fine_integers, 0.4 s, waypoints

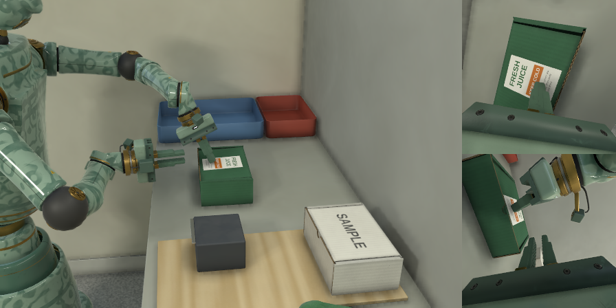R 543 -89 141, 99 14 0, 0 1 100, 13. L 633 -9 93, 40 -19 -89, -91 -8 -40, 0. Base. Camera 555 -1325 714, 9 90 -42, 99 -11 -1
54302,-8944,14059,11331,13148,13009,1316,63268,-901,9332,-21090,20259,-6568,0,0,0,0

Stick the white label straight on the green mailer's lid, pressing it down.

54326,-8926,14074,11329,13150,13010,1316,67034,-943,9923,-21129,20295,-6517,0,-5,3,0
